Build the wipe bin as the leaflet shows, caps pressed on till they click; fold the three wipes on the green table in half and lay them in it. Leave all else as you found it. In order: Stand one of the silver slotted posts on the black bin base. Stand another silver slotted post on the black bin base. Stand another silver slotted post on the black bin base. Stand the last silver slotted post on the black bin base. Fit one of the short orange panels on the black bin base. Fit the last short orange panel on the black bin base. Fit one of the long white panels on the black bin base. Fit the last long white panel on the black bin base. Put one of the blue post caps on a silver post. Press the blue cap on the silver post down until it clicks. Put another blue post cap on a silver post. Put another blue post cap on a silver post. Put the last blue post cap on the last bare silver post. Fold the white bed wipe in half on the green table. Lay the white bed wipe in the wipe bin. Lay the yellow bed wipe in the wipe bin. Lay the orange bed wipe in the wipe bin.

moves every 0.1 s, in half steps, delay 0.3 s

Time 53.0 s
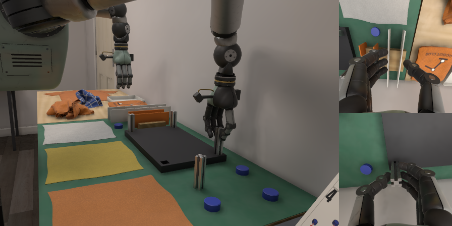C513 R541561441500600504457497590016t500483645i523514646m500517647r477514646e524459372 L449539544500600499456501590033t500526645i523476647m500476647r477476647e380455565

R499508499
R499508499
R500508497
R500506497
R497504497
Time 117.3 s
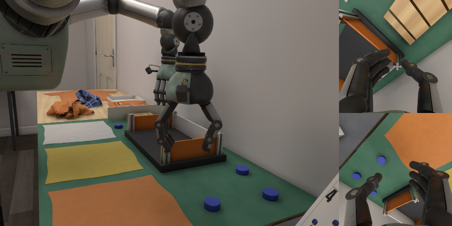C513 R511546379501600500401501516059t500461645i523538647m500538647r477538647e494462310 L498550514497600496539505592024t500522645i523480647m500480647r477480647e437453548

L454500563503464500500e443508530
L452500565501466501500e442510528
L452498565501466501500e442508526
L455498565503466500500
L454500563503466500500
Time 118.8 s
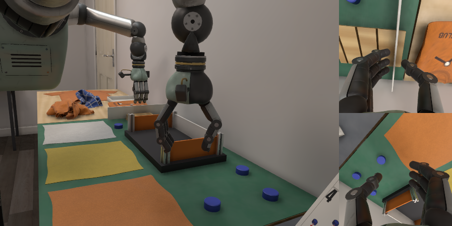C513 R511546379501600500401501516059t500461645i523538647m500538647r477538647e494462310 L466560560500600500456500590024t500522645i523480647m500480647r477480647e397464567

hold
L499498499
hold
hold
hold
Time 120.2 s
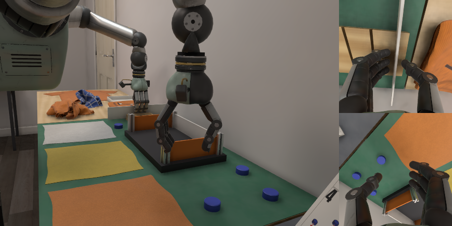C513 R511546379501600500401501516059t500461645i523538647m500538647r477538647e494462310 L466569559500600500456500590024t500522645i523480647m500480647r477480647e399467567

Lt500495500i500505500m500506500r500505500
Lt500495500i500505500m500506500r500505500
Lt500495500i500505500m500506500r500505500
Lt500495500i500505500m500506500r500505500
Lt500495500i500505500m500505500r500505500
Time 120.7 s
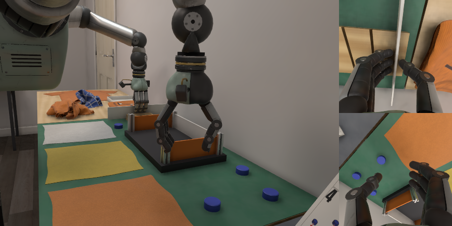C513 R511546379501600500401501516059t500461645i523538647m500538647r477538647e494462310 L466569559500600500456500590010t500515645i523486647m500487647r477487647e399467567

Lt500500499i500505500m500501499r500505500
Lt500488494i500506497m500508496r500506497
Lt500476486i500511494m500514493r500512493
Lt500468479i500515491m500518491r500516491
Lt500470480
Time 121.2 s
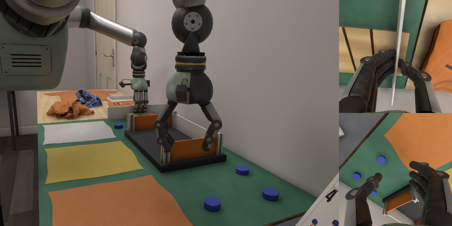C513 R511546379501600500401501516059t500461645i523538647m500538647r477538647e494462310 L466569559500600500456500590002t500512646i523492647m500492648r477492648e399467567

Lt500471481m500518491
hold
Lr500517492
hold
hold
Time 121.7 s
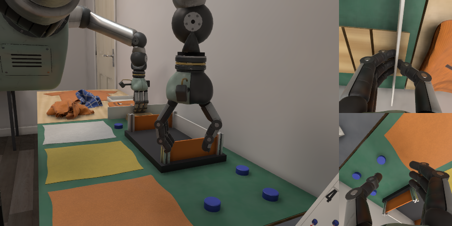C513 R511546379501600500401501516059t500461645i523538647m500538647r477538647e494462310 L466569559500600500456500590000t500509644i523493646m500493647r477493646e399467567

L497488500
L497476500
L499456499
L499440499
L496432499
L493430496e487472496
L494432492e491470495
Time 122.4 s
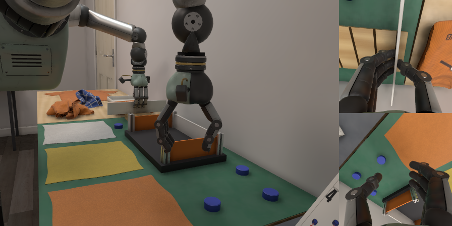C513 R511546379501600500401501516059t500461645i523538647m500538647r477538647e494462310 L466563559500600500456500590000t500509644i523493646m500493647r477493646e398465567

L494438486500502500500e494466492
L496452475500512500500e501464490
L501470463500522500500e507472493
L502488453499528501500e515484495
L506496449499530501500e524490495
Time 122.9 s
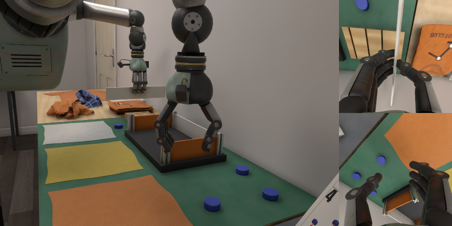C513 R511546379501600500401501516059t500461645i523538647m500538647r477538647e494462310 L465545557500600500457500590000t500509644i523493646m500493647r477493646e394458566

L507498447500532500500e524490495
L506500446500532500500t500472483i500516492m500519491r500517491e525490493
L504500445500532500500e529488491
L506500443500530500500
L507500444499530499500
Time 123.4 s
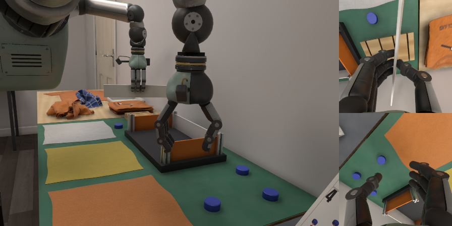C513 R511546379501600500401501516059t500461645i523538647m500538647r477538647e494462310 L466543544500600500483500599000t500509644i523493646m500493647r477493646e398453564

L506500446499532499500
L506498446500532500500
L506498446500532500500
L506500443500532500500
L504500445500532500500e537486483
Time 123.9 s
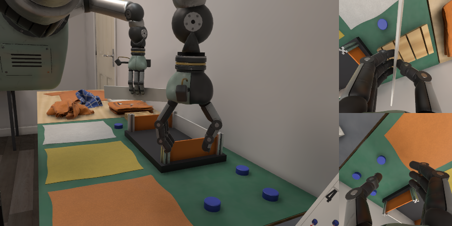C513 R511546379501600500401501516059t500461645i523538647m500538647r477538647e494462310 L468544530500600500513500599000t500509644i523493646m500493647r477493646e405451562

L506500446499532499500e537484480
L506500446499532499500
L506500446500530500500
L506500446500530500500
L506498446500532500500
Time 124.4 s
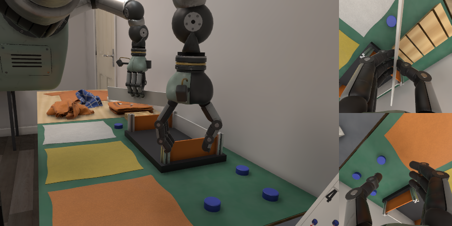C513 R511546379501600500401501516059t500461645i523538647m500538647r477538647e494462310 L471544515500600500542500591000t500509644i523493646m500493647r477493646e415447558

L506500446499532499500
L504500445499532499500
L504500447500530500500
L506500446500532500500e544486464
L506498446500532500500
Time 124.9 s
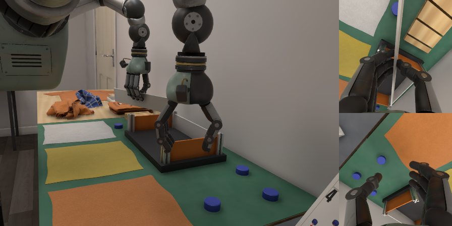C513 R511546379501600500401501516059t500461645i523538647m500538647r477538647e494462310 L473544500500600500566500575000t500509644i523493646m500493647r477493646e426445552

L504498447500530500500
L503500449499530499500
L502500462499522499500
L502498477500514500500
L500498492
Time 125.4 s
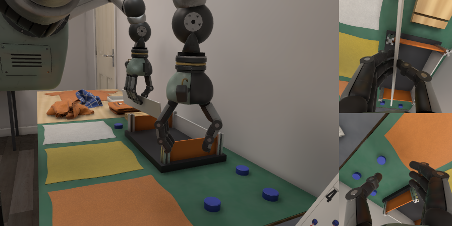C513 R511546379501600500401501516059t500461645i523538647m500538647r477538647e494462310 L475545485500600500585500552000t500509644i523493646m500493647r477493646e438442543

hold
L497500500499500499500
Lt500473484m500519490r500518490
hold
hold
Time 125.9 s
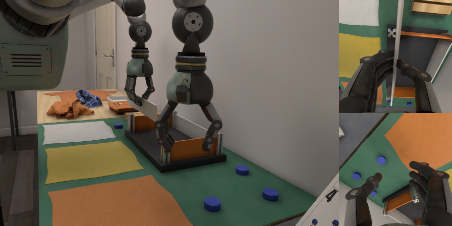C513 R511546379501600500401501516059t500461645i523538647m500538647r477538647e494462310 L476545481500600500590500544000t500509644i523493646m500493647r477493646e442441539

hold
L497498503
hold
L496498502
L496498502
hold
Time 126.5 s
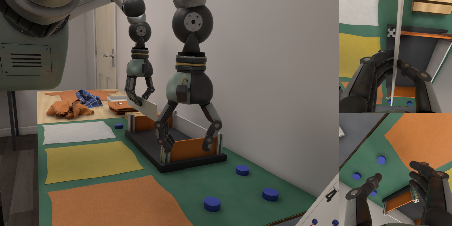C513 R511546379501600500401501516059t500461645i523538647m500538647r477538647e494462310 L476545481500600500590500544000t500509644i523493646m500493647r477493646e441442539

hold
L498498496
L501498490500500503500
L505500480499500504500
L508502470497502506500
L508500464497502506500
L507500466
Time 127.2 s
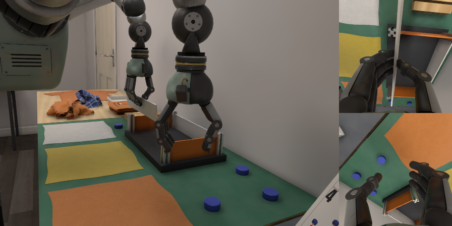C513 R511546379501600500401501516059t500461645i523538647m500538647r477538647e494462310 L476545480500600500590500544000t500509644i523493646m500493647r477493646e442442538

L508500467497500503500
L508500467496500504500
L508500467497500506500e523502472
L508502467497502506500e523500469
L508500467497502506500
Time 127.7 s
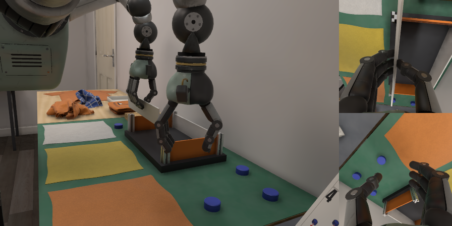C513 R511546379501600500401501516059t500461645i523538647m500538647r477538647e494462310 L478545471495600498590505543000t500509644i523493646m500493647r477493646e449443532

L508500467496500504500
L507504469497500503500
L507508471499500501500
L507508480499500501500
L504506487
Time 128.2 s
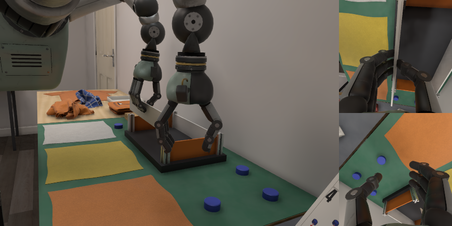C513 R511546379501600500401501516059t500461645i523538647m500538647r477538647e494462310 L481546462489599496590512542000t500509644i523493646m500493647r477493646e455444525

hold
hold
hold
L500498500
L500500500
